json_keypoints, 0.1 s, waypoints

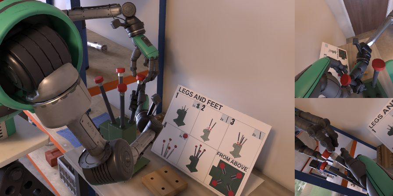R 486 46 318, -13 97 19, 98 16 -14, 0, tips 64 98 77, 23 44 56, 5 45 53, -13 44 53, -28 41 61. L 512 -14 391, -17 13 -98, -20 96 17, 34, tips 15 -22 124, 24 -71 125, 6 -72 126, -10 -40 64, -21 -38 58. Base. Camera -284 -741 897, 66 58 -48, 66 -75 1
{"right": {"points": [501.3, -71.1, 295.1, 476.2, 44.2, 319.2, 495.8, 47.3, 316.4], "thumb": [63.9, 97.7, 76.8], "index": [22.9, 44.2, 56.1], "middle": [4.8, 44.8, 53.2], "ring": [-12.7, 43.9, 53.4], "little": [-28.4, 41.2, 61.1]}, "left": {"points": [531.7, -29.7, 508.4, 506.0, 12.3, 395.6, 517.2, -40.1, 386.7], "thumb": [15.1, -22.3, 124.2], "index": [24.1, -71.2, 125.2], "middle": [5.8, -71.9, 125.6], "ring": [-10.0, -40.1, 64.2], "little": [-21.3, -38.3, 57.7]}, "base": [0.0, 0.0, 0.000]}

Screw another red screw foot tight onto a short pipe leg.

{"right": {"points": [502.0, -70.5, 298.1, 476.4, 45.3, 319.1, 496.0, 48.4, 316.3], "thumb": [64.1, 95.5, 79.9], "index": [23.1, 46.6, 56.4], "middle": [4.8, 46.5, 52.7], "ring": [-13.0, 45.7, 52.2], "little": [-28.5, 41.6, 60.0]}, "left": {"points": [529.9, -29.2, 509.1, 489.2, 2.2, 397.2, 531.1, -31.8, 386.1], "thumb": [15.3, -22.5, 124.2], "index": [24.0, -72.0, 125.2], "middle": [5.8, -72.0, 125.6], "ring": [-10.0, -40.1, 66.2], "little": [-21.2, -38.3, 58.0]}, "base": [-0.1, -0.7, 0.000]}
